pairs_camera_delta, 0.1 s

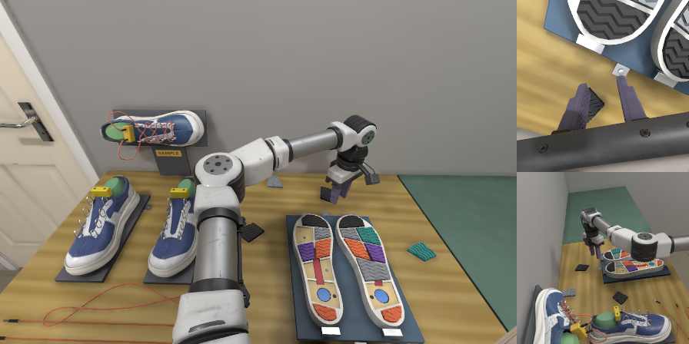R 246 75 707, 0 79 62, -80 37 -47, 35. Base. Camera 1372, 0 -78 -62

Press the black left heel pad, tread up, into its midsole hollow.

position x=-2 y=-23 z=+42 rotation rx=+0.5 ry=-10.2 rz=-8.1 grip=+38 | base forward=+0 left=+0 turn_left=+0.0
